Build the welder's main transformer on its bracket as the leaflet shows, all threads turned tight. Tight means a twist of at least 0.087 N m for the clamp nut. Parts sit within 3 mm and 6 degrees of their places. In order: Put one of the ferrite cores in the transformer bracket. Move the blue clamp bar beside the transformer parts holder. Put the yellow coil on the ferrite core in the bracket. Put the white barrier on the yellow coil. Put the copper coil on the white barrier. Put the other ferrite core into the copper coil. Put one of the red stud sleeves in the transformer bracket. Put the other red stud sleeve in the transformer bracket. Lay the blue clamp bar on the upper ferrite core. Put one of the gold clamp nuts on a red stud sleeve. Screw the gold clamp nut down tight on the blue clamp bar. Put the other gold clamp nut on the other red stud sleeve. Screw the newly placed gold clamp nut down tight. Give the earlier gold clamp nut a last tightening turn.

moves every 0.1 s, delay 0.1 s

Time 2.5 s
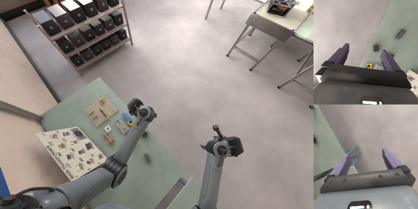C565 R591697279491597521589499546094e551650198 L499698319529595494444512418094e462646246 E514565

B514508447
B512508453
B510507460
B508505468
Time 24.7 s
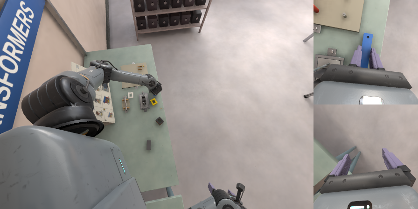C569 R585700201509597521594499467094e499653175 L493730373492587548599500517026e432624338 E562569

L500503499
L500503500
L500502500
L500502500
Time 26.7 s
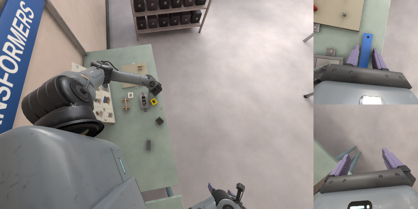C569 R585700201509597521594499467094e499653175 L494730373492587548599500516039e432624338 E562569

L500482497500505500500
L501478490499513500500
L502481482497523500500
L503486475496532500531
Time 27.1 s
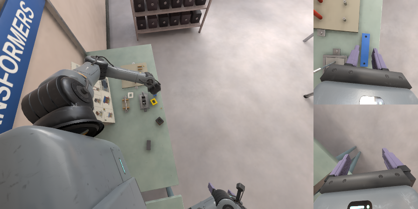C569 R585700201509597521594499467094e499653175 L494722369502588547600500497039e425617342 E562569

L503490471496536501500
L503493469496537501500
L503496469496538502500
L502497469497538502500
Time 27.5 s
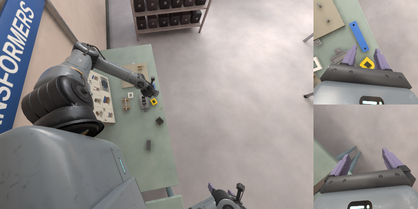C569 R585700201509597521594499467094e499653175 L495718355523591534582501443067e419605347 E562569

L502502472497534502500
L501507476498528502500
L501511485499518501500
L500513493499508501500
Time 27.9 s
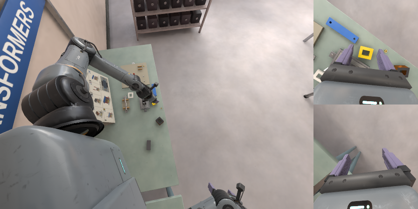C569 R585700201509597521594499467094e499653175 L496721345532593520552500415070e418604348 E562569

L500509498
hold
hold
hold
hold
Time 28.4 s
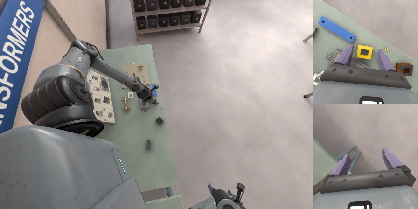C569 R585700201509597521594499467094e499653175 L496723345532593519550500414070e419605347 E562569

L500504500
L500509500
L500514499
L500517499
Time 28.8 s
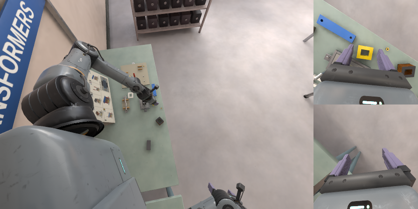C569 R585700201509597521594499467094e499653175 L496727345532593519551500414070e420608346 E562569

L499515500
L500509500
L500504500
hold
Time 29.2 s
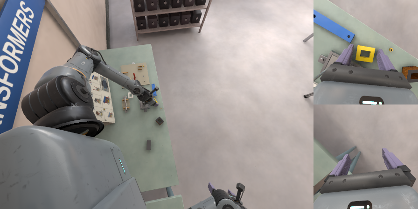C569 R585700201509597521594499467094e499653175 L496731345532593519551500414070e421611345 E562569

hold
L500500500500500500475
hold
hold
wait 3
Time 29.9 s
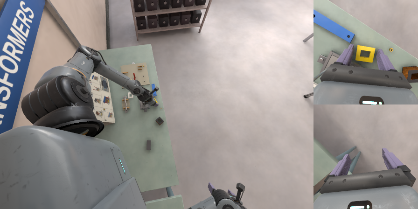C569 R585700201509597521594499467094e499653175 L496731345532593519551500414055e421611345 E562569

hold
hold
L500500500500500500493
L500500500500500500504
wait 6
L500494500
L499486500500499499500
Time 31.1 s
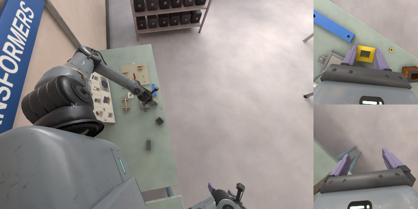C569 R585700201509597521594499467094e499653175 L496730344532593519551500414050e421610345 E562569

L495477502500493500500
L491471503500485500500
L485472503500475500500
L479479503500467500500
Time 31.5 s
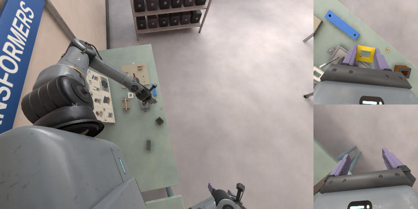C569 R585700201509597521594499467094e499653175 L492719345527593526569500428050e416603348 E562569

L477486504500464500500
L476491504500463500500
L476494504500463500500
L477497502500463501500
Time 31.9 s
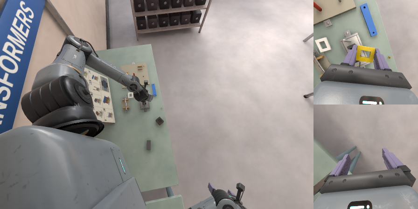C569 R585700201509597521594499467094e499653175 L481714347510593536597499475050e415602347 E562569

L479502501499467501500
L482506501500473500500
L488510501500483500500
L495511501500492500500
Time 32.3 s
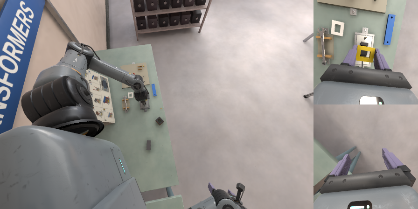C569 R585700201509597521594499467094e499653175 L473716348495593537599500515050e415607345 E562569

L500507500
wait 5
L500500500
hold
hold
L500501500
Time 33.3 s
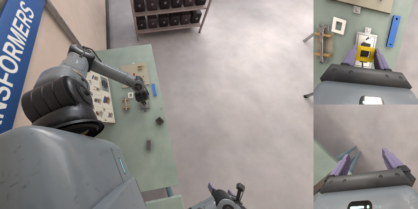C569 R585700201509597521594499467094e499653175 L473718348494593537599500517050e416609344 E562569

L500502500
L500503499
L500505499499500500500
L500506500
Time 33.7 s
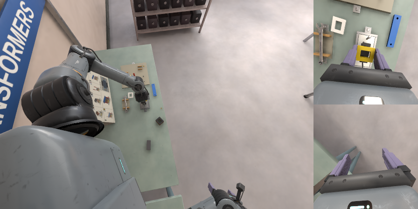C569 R585700201509597521594499467094e499653175 L473720347494593536599500517050e416609344 E562569

L500505500
L500505500
L500506500
L500505500
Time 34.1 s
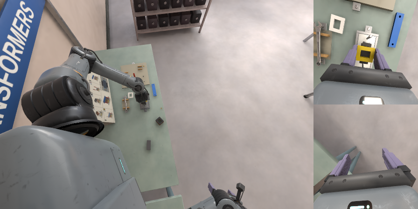C569 R585700201509597521594499467094e499653175 L473722347494593536599500517050e416611343 E562569

L500505500
L500505500
L500505500
L500505500
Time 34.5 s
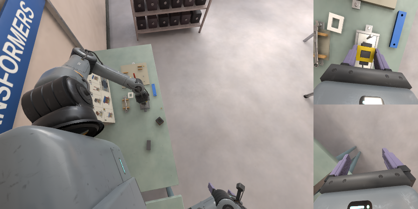C569 R585700201509597521594499467094e499653175 L473725347494593536599500517050e417612343 E562569

L500505500
L500504500
L500503500
hold
